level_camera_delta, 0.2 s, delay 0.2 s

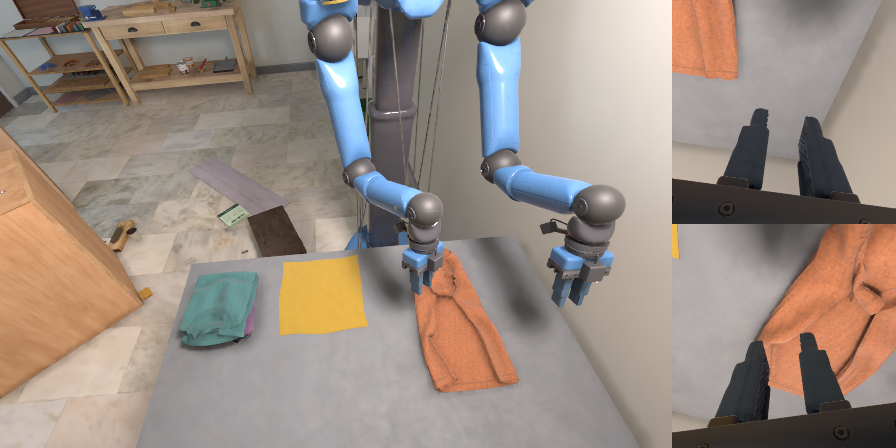R 175 706 426, 5 97 -25, 77 12 62, 28. L 466 642 343, 2 94 -34, 100 0 6, 28. Base. Camera 1643, -5 73 68, 100 6 0

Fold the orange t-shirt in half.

R461496465500476503500 L500500500 B500500500
